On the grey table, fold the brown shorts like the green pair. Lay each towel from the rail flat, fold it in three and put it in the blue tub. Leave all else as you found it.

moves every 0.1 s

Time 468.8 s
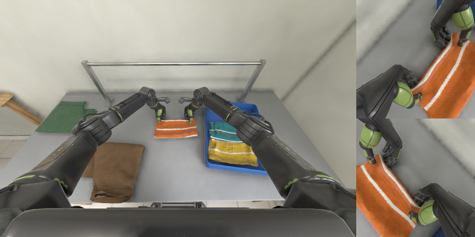C552 R517657365500589455467543584026t515526624i521567625m504568625r487567622l472568609e563590302 L472657367499589455466458416027t515474624i521433625m504433625r487433622l472434610e426589303 E500552

R500498502r500504500 L501498502
R500498502t500498500 L501498502501500500500
R500498502 L501498501i500499500
R500499500501500500500 L500498500
hold
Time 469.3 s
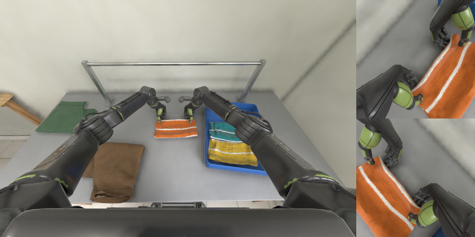C552 R516657367500590456467542585031t515524624i521570625m504570625r487570622l472572609e562589302 L472656368499590456465458416031t515476624i521430625m504430625r487429622l472428609e427589304 E500552

hold
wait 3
Ri500499500
R501498498
hold
hold
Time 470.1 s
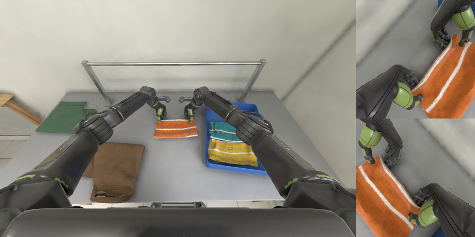C552 R517657367500590456467542585031t515524624i521570625m504570625r487570622l472572609e562590302 L472656368499590456465458416031t515476624i521430625m504430625r487429622l472428609e427589304 E500552

hold
R500498502502500500500t500498500i500502500m500502500r500502500l500502500 L500498502502500500500t500502500i500498500m500498500r500498500l500498500
R500496505503500500500t500496500i500505500m500504500r500504500l500504500 L500497505504500500500t500504500i500496500m500496500r500496500l500496500
R500494507505500500500l500504500 L500494507506500500500e498496501
R501492508508500500500t500496500i500504500m500504500r500504500l500504500 L500492507507500500500t500504500i500496500m500496500r500496500l501496500e495496500
R502490505510500500500e513497499 L500490504509499500500r500498500e488498497
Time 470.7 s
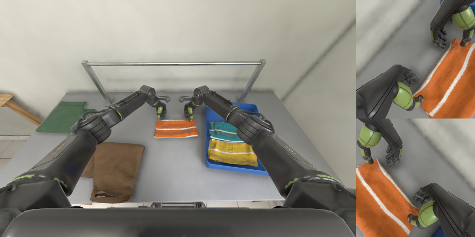C552 R517655371500593463467535588039t515520624i521574625m504574625r487575622l472577609e564589302 L472655372499593463465465413039t515480624i521426625m504426625r487425622l472423610e425588304 E500552

R502488501510500500500t500497500i500502500m500502500r500502500l500502500 L500488500511500500500t500503500i500498500m500498500r500498500l500498500
R502485499510500500500 L500485498510500500500
R502486498509500500500t500498500i500502500m500502500r500502500l500502500 L500485497509500500500t500502500i500499500m500499500r500498500l500498500
R502488498507500500500r500501500 L500488497507500500500i500499500m500499500
R502491498505500501500 L500491498505500500500
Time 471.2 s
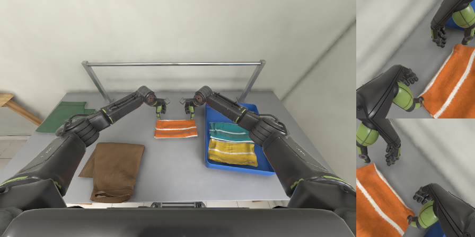C552 R518649372501598480467519593045t515517624i521577625m504577625r487577622l472579609e574589300 L472648373499598480466481408045t515483624i521424625m504423625r487422622l473420610e415588301 E500552

R501494499 L501495499
hold
R500499499 L500499499
hold
R500499498t500498500i500502500m500502500r500502500l500502500 L500498498t500503500i500498500m500498500r500498500l500498500
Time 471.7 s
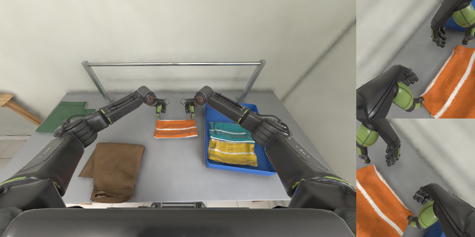C552 R518648372500598482467517593046t515516624i521578625m504577625r487577622l472580609e575589299 L472647372499598482466483408045t515483624i521423625m504423625r487422622l473420610e414588300 E500552

R501499494501500499500 L500498494501500500500
R501499490502500499500 L500499489502500500500i500498500m500498500
R501498485504499500500 L501499483504500500500
R501498481505500500500 L502498479505500500500
R502499477505500500500 L501499476505500501500
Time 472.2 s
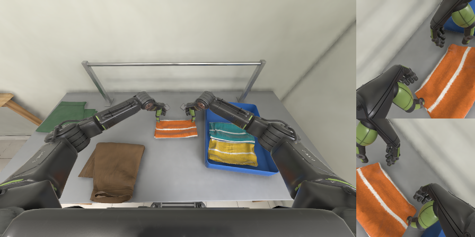C552 R518648365501599488467511594049t515515624i521579625m504579625r487579622l472582610e581591296 L472647365499599489466489407050t514486624i521421625m504421625r487420622l473418610e409590296 E500552

R501499475505500500500 L501499474505500501500
R501499475505500499500 L502499473505500500500
R501499475505500500500 L502500474505500500500
R501502476505500500500 L502502475505501500500
R501505476504500501500 L501503475504501499500
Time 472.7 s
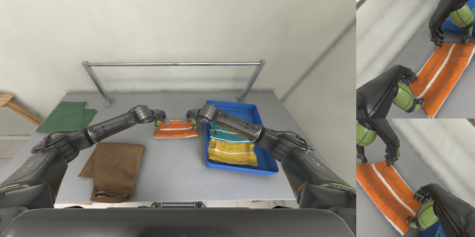C552 R519648353501600499467502594049t515515624i521579625m504579625r487579622l472582610e589596288 L473648352499600499465499406050t514486624i521421625m504421625r487420622l473418610e401594289 E500552

R501506478503500501500e511505488 L501506477503500499500e490505488
R501507481503500501500 L502507480503500499500e493505490
R501506485502500501500 L501506484503500499500e495505491
R500504489501500501500 L501504489
R500501494 L500502494
